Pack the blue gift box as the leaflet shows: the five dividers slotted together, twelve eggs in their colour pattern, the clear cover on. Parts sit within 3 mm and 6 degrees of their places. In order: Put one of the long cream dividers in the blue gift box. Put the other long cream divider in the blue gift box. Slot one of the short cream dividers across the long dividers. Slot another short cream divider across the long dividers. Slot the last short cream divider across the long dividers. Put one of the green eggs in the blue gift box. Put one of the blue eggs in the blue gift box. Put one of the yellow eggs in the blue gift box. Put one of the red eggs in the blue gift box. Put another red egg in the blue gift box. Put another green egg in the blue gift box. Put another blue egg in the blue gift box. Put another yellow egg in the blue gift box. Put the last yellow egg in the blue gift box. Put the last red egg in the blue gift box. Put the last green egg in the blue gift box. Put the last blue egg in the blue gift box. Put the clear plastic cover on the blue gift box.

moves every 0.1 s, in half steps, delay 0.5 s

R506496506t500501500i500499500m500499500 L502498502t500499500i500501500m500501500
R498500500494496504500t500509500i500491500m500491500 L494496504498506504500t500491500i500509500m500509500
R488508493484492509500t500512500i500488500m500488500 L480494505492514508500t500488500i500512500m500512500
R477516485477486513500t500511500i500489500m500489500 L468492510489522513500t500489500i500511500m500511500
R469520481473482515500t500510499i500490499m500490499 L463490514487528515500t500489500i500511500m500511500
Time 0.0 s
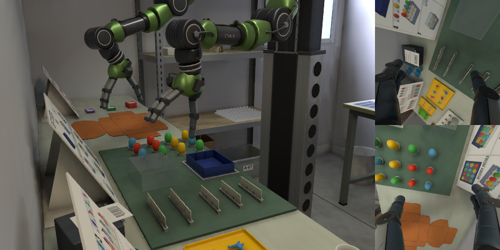C516 R437565551500600500422500438126t500425646i512574647m488574647e483478596 L485563464463588470569548555126t500575645i512426647m488426647e562501525

R465522480473478515500t500511500i500489500m500489500 L461490520487532515500t500489500i500511500m500511500
R463520480471474517500t500511500i500489500m500489500 L461488526485538515500t500489500i500511500m500511500
R465520482471468517500t500512500i500488500m500488500 L460488534485544515500t500489500i500511500m500511500
R469520487469462518500t500511500i500489500m500489500 L460488544483550513500t500489500i500511500m500511500
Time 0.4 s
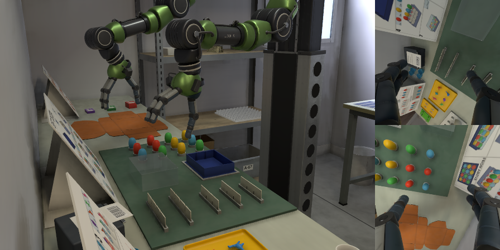C516 R434567549496600492425492434107t500437646i512561647m488561647e484482598 L481563465456585470570553547108t500563646i512438647m488438647e562501526

R472518495471456519500t500511500i500489500m500489500 L465488556483556511500t500489500i500511500m500511500
R476516501471450519500t500511500i500488500m500488500 L467488566480564509500t500489500i500511500m500511500
R481514511473444521500t500512500i500488500m500488500 L472490577478572505500t500489500i500512500m500512500
R489514521475438523500t500512500i500488500m500488500 L478492587476578503500t500488500i500512500m500512500
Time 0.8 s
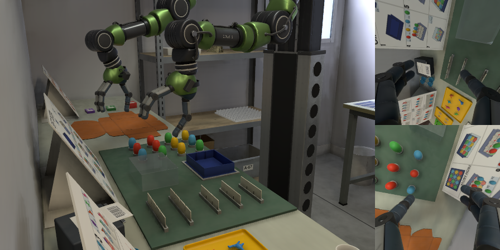C516 R428571545490596475437475427080t500451646i512548647m488548647e484485600 L474561469444579474574562527082t500550646i512451647m488451647e563503529

R498512534479432525500t500512500i500488500m500488500 L487494597474584501500t500488500i500512500m500512500
R506508548483426527500t500513500i500488500m500488500 L497494602472588497500t500487500i500513500m500513500
R517504563489422527500t500513500i500487500m500487500 L507496606470594493500t500487500i500513500m500513500
R526502577493418528500t500505499i500496499m500496499 L519498607468596492500t500497499i500502499m500502499
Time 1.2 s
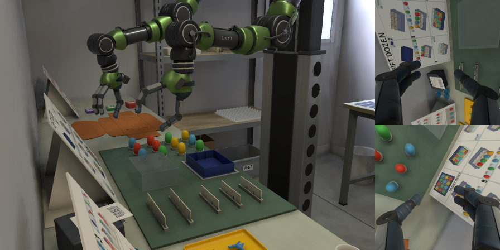C516 R424573544490591459459459419057t500462646i512536647m488536647e487492606 L469559478435574486575566498059t500538646i512463647m488463647e565507534

R534498590499418530500t500515494i500488496m500488496 L531500605465598488500t500489496i500508497m500508497
R541496602506418532500t500504499i500497499m500497499 L543504600465596486500t500496500i500505500m500505500
R547490612514420531500t500513495i500490497m500490497 L550504590463594482500t500490497i500508498m500508498
R552486620519422529500t500496503i500501502m500501502 L556502579463592480500t500483493i500514496m500514496
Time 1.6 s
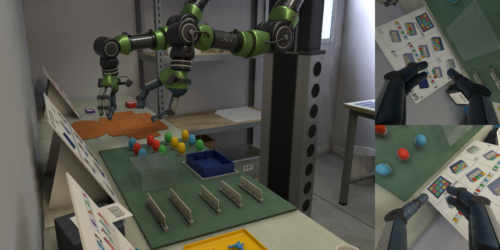C516 R423575550496585447499447415028t500477646i512522647m488522647e494504616 L467559494434575507564561454029t500524646i512477647m488477647e568511541

R552480622523428529500t500503500i500497500m500497500 L559500567461588480500t500501501i500499501m500499501
R552478624525432527500t500509496i500492497m500492497 L563500555461584480500t500497500i500503500m500503500
R552474622527438525500t500496502i500502501m500502501 L562498547463576480500t500510505i500494503m500494503
R550470618529442523500 L560496537465570480500
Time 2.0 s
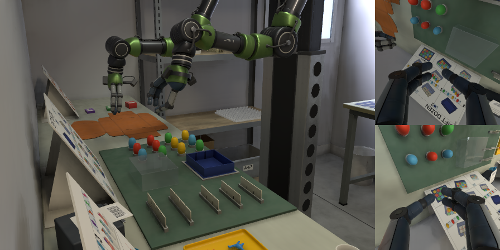C516 R429574566506586449544452424011t500487643i512515645m488515645e507515628 L473559511449582524533545417015t500516644i512484646m488484646e574516548

R545466610529450521500t500490504 L555492527467562480500t500506502
R541464600529456519500 L551492520471556481500
R538466590527462517500 L545490514473548483500
R534466580527468515500 L539490510475542485500
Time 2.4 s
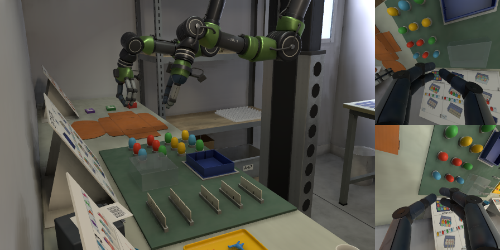C516 R437571586510593464577470443000t500493641i512509644m488509644e520522639 L482560521471592524493524403006t500511643i512488645m488488645e580519554

R531468571523472511500 L534490506479536487500
R527470563520476509500 L532492504481532489500
R525472557518480507500 L528490503483528489500
R524474551518484507500 L526492503486524491500
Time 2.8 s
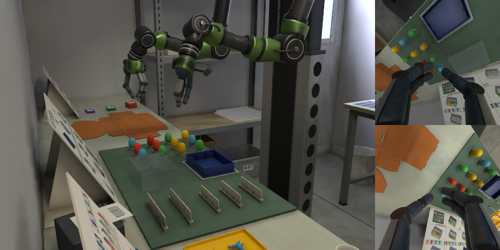C516 R444566605506598483593489464015t500483645i512516646m488516646e532524646 L492558524489598513461508408015t500517645i512485647m488485647e585521557

R520480539514488505500 L518492501488518493500
R513488523 L512496501
hold
hold
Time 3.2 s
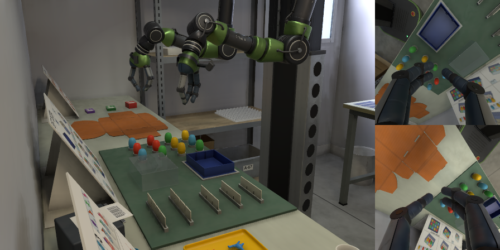C516 R448561614502600493597496475016t500483645i512516646m488516646e539525650 L496557525496600505447502415015t500517645i512485647m488485647e589522559

hold
hold
hold
L504498502
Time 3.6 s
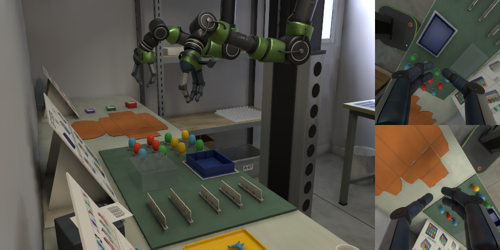C516 R450559619500600500598500480016t500483645i512516646m488516646e543525651 L498557525500600500441500419015t500517645i512485647m488485647e590523560

R506496502 L506496502
hold
hold
hold
hold
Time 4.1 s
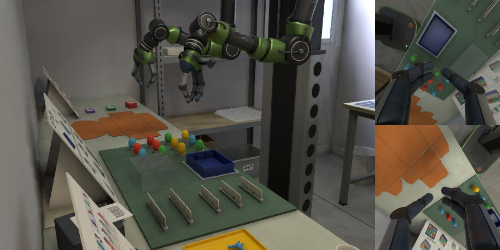C516 R450559619500600500598500480016t500483645i512516646m488516646e543525651 L498557525500600500441500419015t500517645i512485647m488485647e590523560

R502504500 L502504500
R502518500e498518500 L502518500e498518500
R502536500e498536500 L502536502e498536500
R502554500e500552500 L502556502e500552500
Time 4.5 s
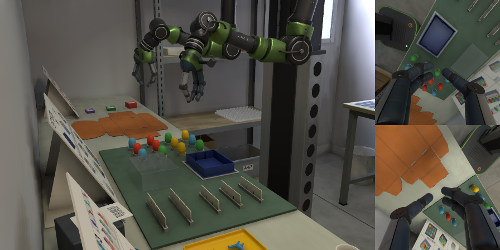C516 R450559619500600500598500480016t500483645i512516646m488516646e543525652 L499556525500600500441500419015t500517645i512485647m488485647e591523560

R502564500e500556500 L502566502e500556500
R502562500e500556500 L502564500e500556500
R502558500e500556500 L502558500e500556500
R502550500e498556500 L504550500e498556498
R502538500e496554498 L504538500e496552498
